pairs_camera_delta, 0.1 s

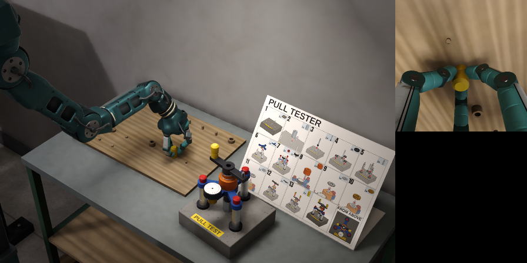R -77 62 1944, 1 79 61, -100 2 -2, 15, tips 0 -16 152, 13 7 152, -14 8 152. Base. Camera 1271, -1 -79 -61

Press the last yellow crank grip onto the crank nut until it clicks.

position x=+0 y=-16 z=-11 rotation rx=+0.1 ry=+0.0 rz=-0.1 grip=+10 thumb thumb_x=+0 thumb_y=+30 thumb_z=-20 index index_x=-36 index_y=-21 index_z=-32 middle middle_x=+35 middle_y=-21 middle_z=-30 | base forward=+0 left=+0 turn_left=+0.0
